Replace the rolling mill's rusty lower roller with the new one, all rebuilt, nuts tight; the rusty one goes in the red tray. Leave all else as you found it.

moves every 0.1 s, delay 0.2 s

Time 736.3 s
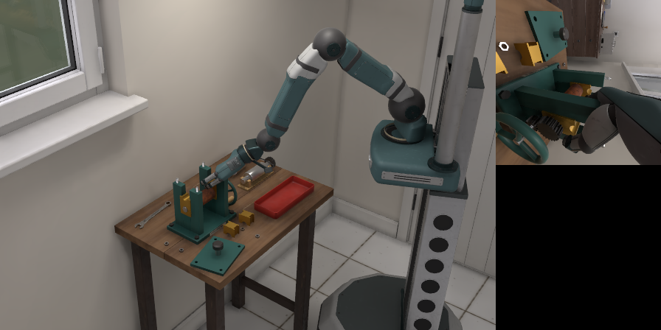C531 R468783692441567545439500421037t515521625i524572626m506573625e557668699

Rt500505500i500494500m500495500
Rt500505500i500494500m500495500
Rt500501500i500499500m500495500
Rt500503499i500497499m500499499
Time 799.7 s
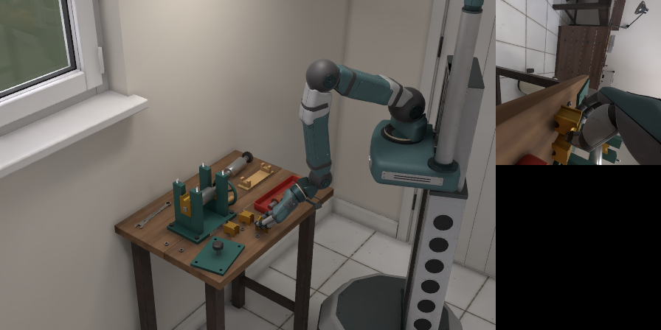C531 R508807670426560530463500407022t515527624i524564625m507564625e551685680

R500470500
R500459500
R500450500
R500446501
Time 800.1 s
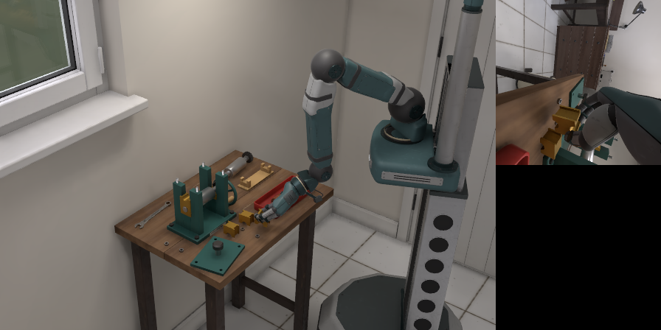C531 R508798670426560530463500407022t516527624i524564626m507564625e555678682

R501445501
R499445501
R494446503500502500500
R486450508499503499500
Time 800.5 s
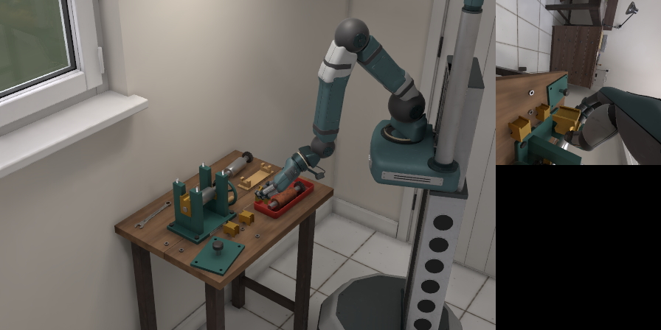C531 R508775670426560530463500407022t516527624i524564626m507564625e571657688

R473460515499506499500
R461472520499508498500
R454486524499509497500
R453495526498510497500
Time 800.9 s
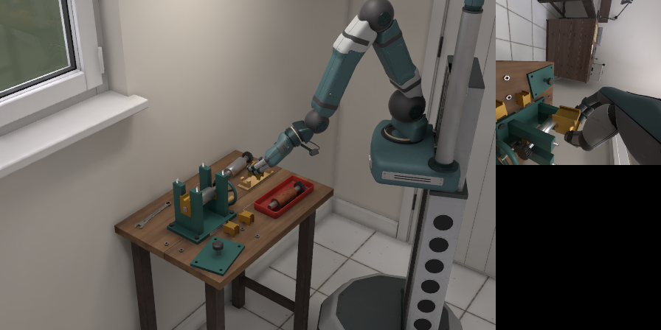C531 R500756674428561534457500410022t516527624i524564626m507564625e588644696

R452499527498509498500
R452501526498508498500
R456505524498507498500i498485495m499489496
R464510520499506498500
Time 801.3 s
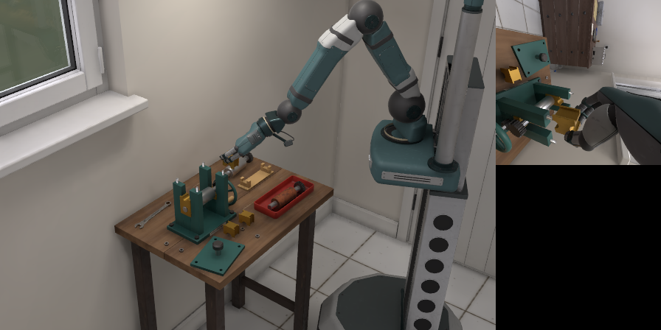C531 R480754685437565542445500417022t516527624i524564626m507564625e582647699

R479515512
R493518503
R500512499
hold
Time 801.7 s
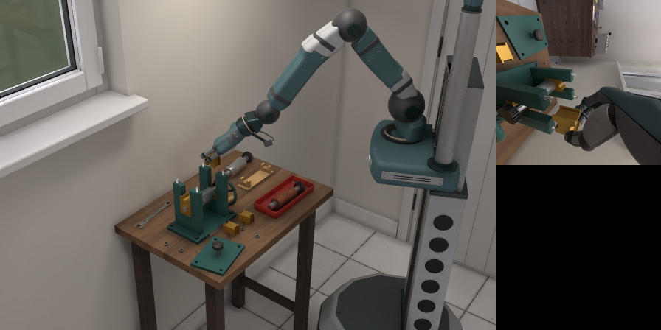C531 R467759692442567545439501421022t516527624i524564626m506564625e571654701

R501500500
hold
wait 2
R502501499500500501500
R503502499501499503500
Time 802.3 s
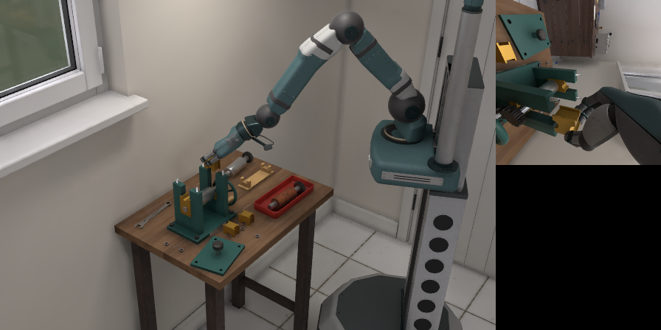C531 R467762692441567545439500421022t516527624i524564626m506564625e569656701

R502503499501499503500
R502504499501499502500
R501504499
R501504499
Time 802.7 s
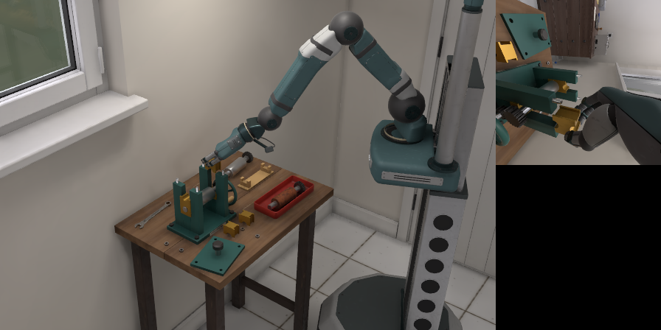C531 R468763692439565545440499420022t516527624i524564626m506564625e569656700

R500505500
R500506500
hold
hold
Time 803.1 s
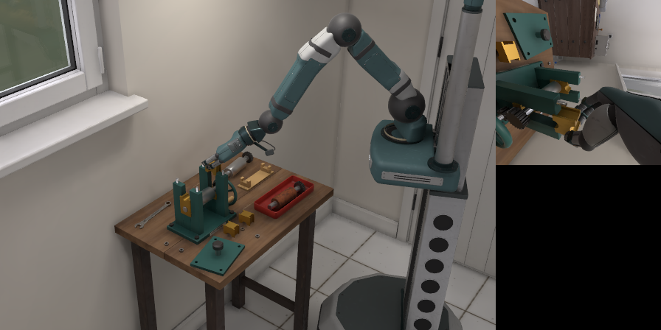C531 R468765691438564545441499419022t516527624i524564626m506564625e567657700

hold
R500507501500500499500
R499515501499501498500
R499519501499501498500
